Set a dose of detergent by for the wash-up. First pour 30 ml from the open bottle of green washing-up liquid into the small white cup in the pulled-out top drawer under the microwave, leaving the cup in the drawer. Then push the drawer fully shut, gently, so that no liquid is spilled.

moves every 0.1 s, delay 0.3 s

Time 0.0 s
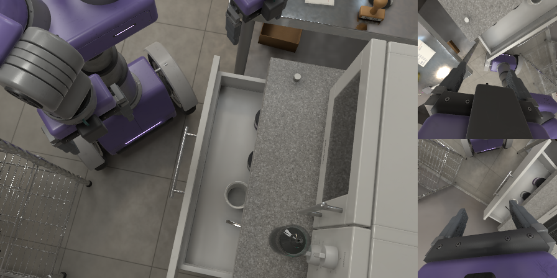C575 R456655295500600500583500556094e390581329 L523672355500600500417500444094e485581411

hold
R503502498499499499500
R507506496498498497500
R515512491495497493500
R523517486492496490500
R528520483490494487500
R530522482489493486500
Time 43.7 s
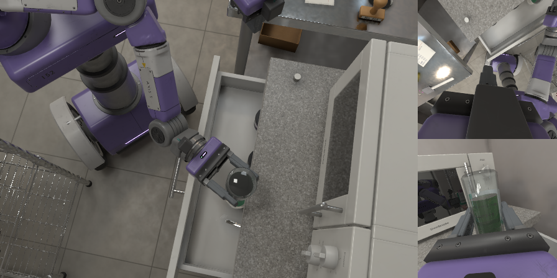C575 R521702275575483436435503424060e458662365 L523672355500600500417500444000e485581411

hold
hold
hold
hold
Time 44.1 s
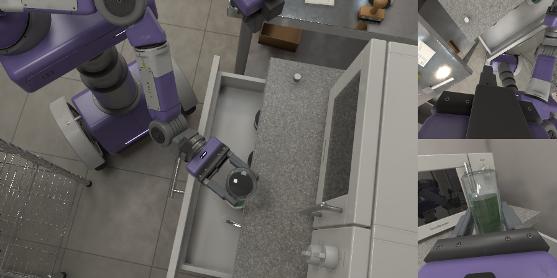C575 R521702275575484436435503424060e458662365 L523672355500600500417500444000e485581411

hold
hold
hold
hold
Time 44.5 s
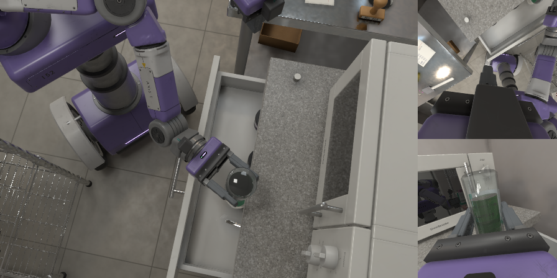C575 R521702275575484436435503424060e458662365 L523672355500600500417500444000e485581411

hold
hold
hold
hold
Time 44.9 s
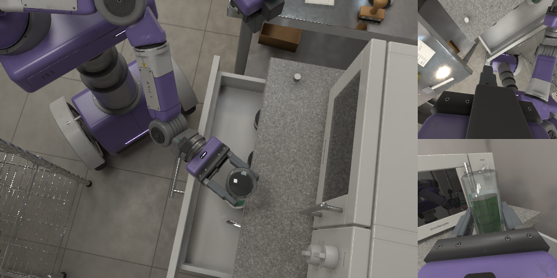C575 R521702275575484436435503424060e458662365 L523672355500600500417500444000e485581411

hold
hold
hold
hold
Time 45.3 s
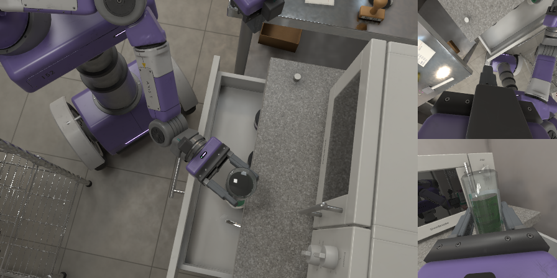C575 R521702275575484436435503424060e458662365 L523672355500600500417500444000e485581411

hold
hold
hold
hold
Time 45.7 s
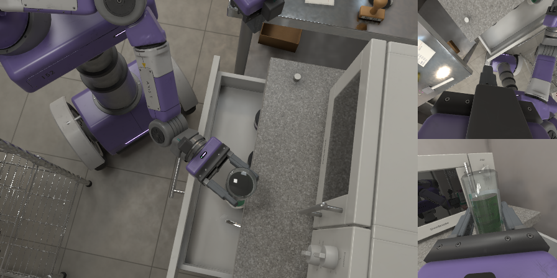C575 R521702275575484436435503424060e458662365 L523672355500600500417500444000e485581411

hold
hold
hold
hold
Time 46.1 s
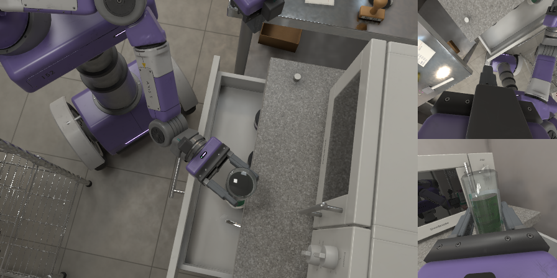C575 R521702275575484436435503424060e458662365 L523672355500600500417500444000e485581411

hold
R495501495505500495500
R492503491510500492500
R498500497502500498500
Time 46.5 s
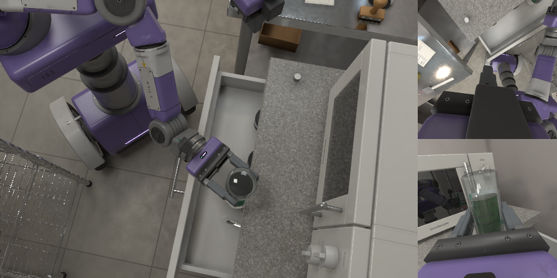C575 R521702275575484436435503424060e458662365 L523672355500600500417500444000e485581411

R506496507492500506500
R506497508492500506500
R502498503
hold
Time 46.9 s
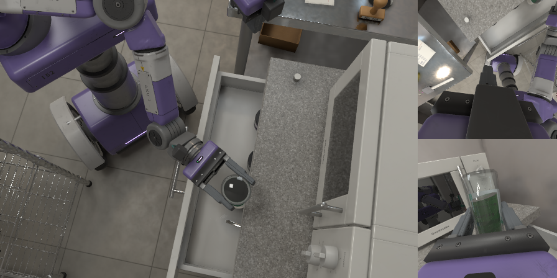C575 R520703274574483435435509424060e458662364 L523672355500600500417500444000e485581411

R499500499501500499500
R496501495506500495500
R493502491510500492500
R498500498502499498500
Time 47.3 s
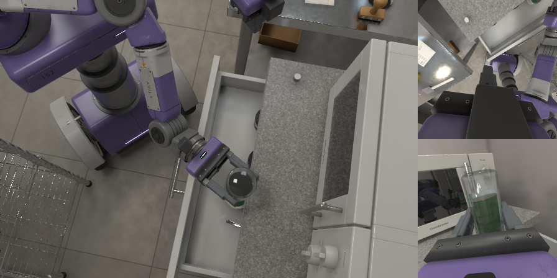C575 R521703275575483436435504424060e458662365 L523672355500600500417500444000e485581411

R505497507492500506500
R506496508492500506500
R503498504
R500500500
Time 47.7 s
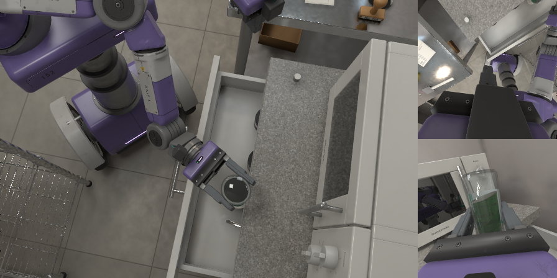C575 R520703274575483435436509424060e458662364 L523672355500600500417500444000e485581411

R499500499501500499500
R495501494506500495500
R493503491510500493500
R499500498502500499500
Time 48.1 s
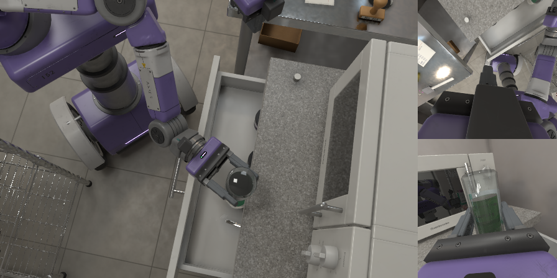C575 R521702275575483436436503424060e458662365 L523672355500600500417500444000e485581411

R506496507492500506500
R506496508492500505500
hold
hold
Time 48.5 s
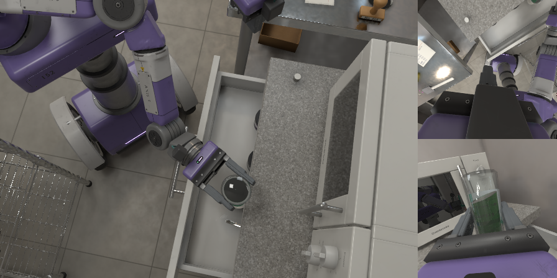C575 R520703274575484435436509424060e458662364 L523672355500600500417500444000e485581411

R499500499501500499500
R496501495506500496500
R493502492509500493500
R498500498502500498500
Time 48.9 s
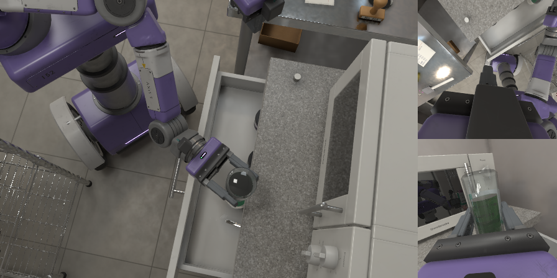C575 R521702275575483436436504424060e458662365 L523672355500600500417500444000e485581411

R505497506493500505500
R506496508492500506500
hold
hold
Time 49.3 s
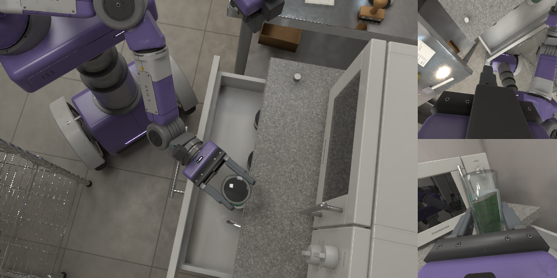C575 R520703274574483435436510424060e458662364 L523672355500600500417500444000e485581411

R499500499501500499500
R496502495506500495500e501496490
R493503491510500492500
R499500497502500499500
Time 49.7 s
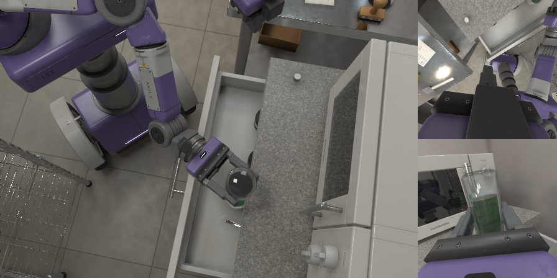C575 R521702275575483436436504424060e458662365 L523672355500600500417500444000e485581411

R506496507492500506500
R506496509492500506500
hold
hold
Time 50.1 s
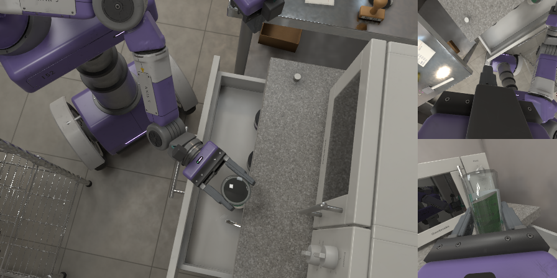C575 R520703274574484435436509424060e459661364 L523672355500600500417500444000e485582411

R499500499501500499500
R496501495506500495500
R493502491509500492500
R498500497502500498500
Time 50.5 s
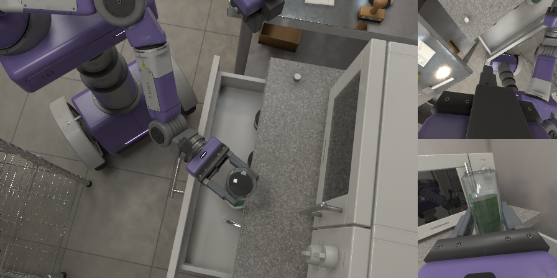C575 R521703275575483436435503424060e458661364 L523672355500600500417500444000e485582411

R505497507493500506500
R506496509492500506500
hold
hold
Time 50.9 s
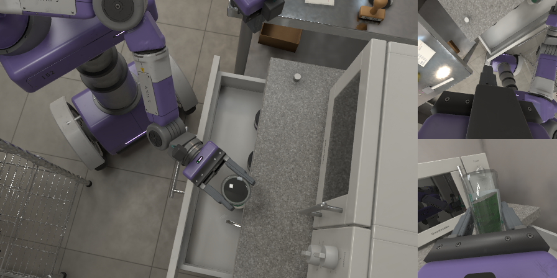C575 R521703275575483436436507424060e459661364 L523672355500600500417500444000e485582411

hold
hold
hold
hold
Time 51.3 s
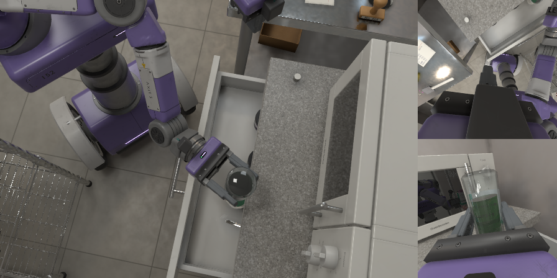C575 R521703275575483436435503424060e458661364 L523672355500600500417500444000e485582411

hold
hold
hold
hold
